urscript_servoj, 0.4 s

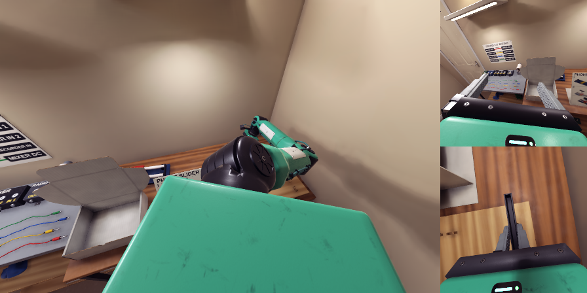R joints -50 37 63 68 -94 82 -98, 60 -798 141, 36 21 -91, 49 -87 -1, 16. L joints 38 46 -3 142 -111 74 -4, 483 193 649, 72 -64 -27, -69 -61 -40, 110. Torso joints 907. Base. Head -78 45. Camera 69 -81 851, 15 -69 -71, -98 -21 0
servoj([-0.8653, 0.6521, 1.0984, 1.1865, -1.6486, 1.4281, -1.7080]) # right
rq_move(217) # right
servoj([0.6651, 0.8022, -0.0441, 2.4848, -1.9363, 1.2973, -0.0649]) # left
rq_move(0) # left
set_torso([0.907])
set_base([0.000, 0.000, 0.0000])
set_head([-1.3607, 0.7842])

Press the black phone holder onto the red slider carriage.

servoj([-0.8733, 0.7063, 1.1267, 1.3069, -1.6484, 1.4720, -1.5447]) # right
rq_move(255) # right
servoj([0.6627, 0.8021, -0.0437, 2.4849, -1.9371, 1.2961, -0.0661]) # left
